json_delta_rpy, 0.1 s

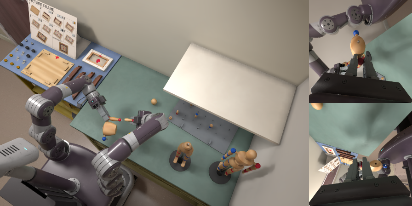R 365 -149 240, 0 66 -75, -88 -36 -31, 15. L 317 -11 212, -39 -85 -36, 46 16 -88, 20. Base. Camera 56 -439 1284, 39 21 -90, 49 -87 0

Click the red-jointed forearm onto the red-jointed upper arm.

{"right": {"position": {"x": -0.9, "y": 0.3, "z": -0.9}, "grip": 0.00}, "left": {"grip": 0.00}}
